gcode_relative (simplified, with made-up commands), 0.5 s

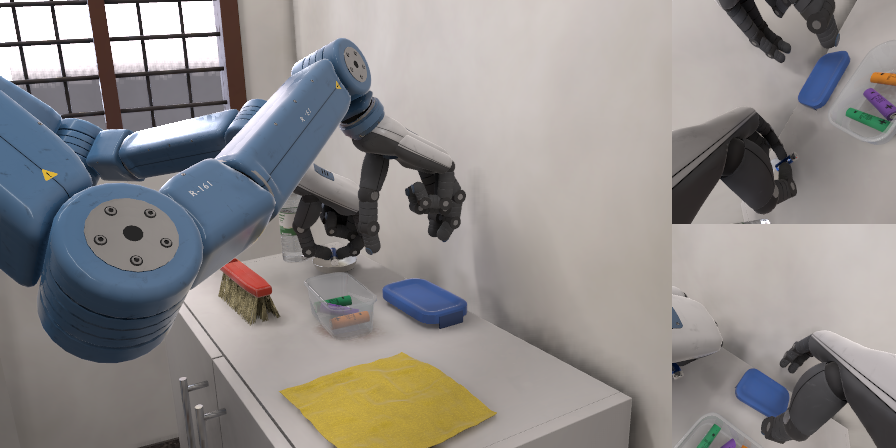R 781 -319 130, 0 0 -100, 99 -11 0, 98, tips 21 7 177, 34 126 178, 9 126 178, -14 57 94, -31 55 85. L 771 -121 42, 9 22 -97, -89 45 1, 0, tips 25 -51 154, 26 -79 156, 9 -64 89, -14 -60 80, -31 -59 73. Camera 197 -1049 417, 51 82 -27, 84 -54 -6

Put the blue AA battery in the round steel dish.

T2 G91 G1 X24.6 Y51.9 Z1.9 A8.8 B-1.7 C-1.1 S0.6
